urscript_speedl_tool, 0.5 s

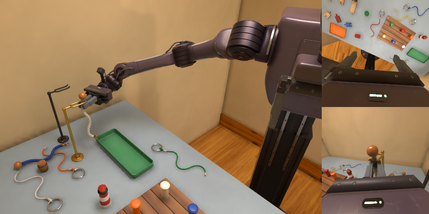R -308 515 776, -42 0 -91, -91 0 42, 11. L 257 257 310, 0 100 0, -89 0 45, 110. Base. Camera 1537, 0 56 83, 100 0 0

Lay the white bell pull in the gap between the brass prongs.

speedl(in_tool([-0.018, 0.021, 0.049, 0.00, 0.00, 0.00]), a=5) # right
rq_move(255) # right
speedl(in_tool([0.000, 0.000, 0.000, 0.00, 0.00, 0.00]), a=5) # left
rq_move(0) # left
set_base([0.000, 0.000, 0.000])
